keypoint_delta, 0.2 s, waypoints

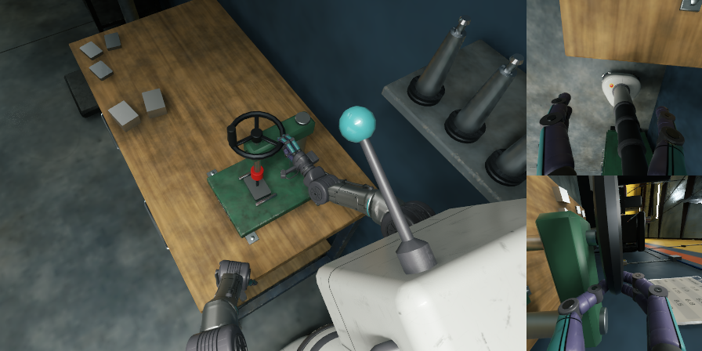R 56 787 556, -58 -1 82, 0 -100 -1, 9, tips 0 -10 95, 8 11 97, -8 11 96. L -58 977 212, 0 100 0, 86 0 52, 83, tips 0 50 96, 8 -49 97, -8 -49 97. Camera 1110, 1 87 50, 100 -1 0

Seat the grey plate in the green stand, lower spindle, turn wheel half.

R487499479505494503505512503t500531471i500469478m500470479 L499500498501500501501500501
